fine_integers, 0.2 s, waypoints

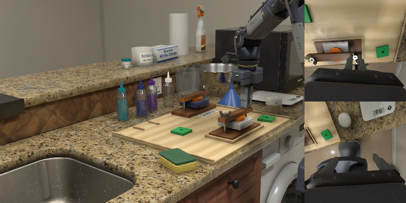R 314 -140 1125, 0 0 -100, 0 -100 0, 110. L 383 153 1007, 0 -1 -100, 5 -100 1, 13. Base. Camera -447 1192 1347, 77 -59 -24, -61 -79 -2
31422,-13980,112502,-31416,0,36,11000,38317,15338,100694,31357,709,74,1290,0,0,0

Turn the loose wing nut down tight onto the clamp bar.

31438,-13956,112504,-31422,0,20,11000,38276,15333,100634,30546,-7308,140,31,-27,11,1
